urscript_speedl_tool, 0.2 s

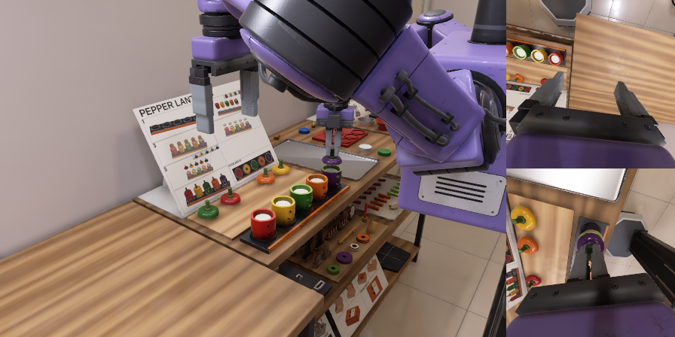R 211 418 1021, 0 100 0, 97 0 -25, 10. L -43 188 611, 0 100 0, -62 0 -78, 94. Base. Camera 1341, -1 42 91, 100 2 0

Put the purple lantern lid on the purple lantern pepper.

speedl(in_tool([-0.003, -0.001, 0.050, 0.00, 0.00, -0.02]), a=5) # right
rq_move(233) # right
speedl(in_tool([0.000, 0.000, 0.000, 0.00, 0.00, 0.00]), a=5) # left
rq_move(0) # left
set_base([0.000, 0.000, 0.00])
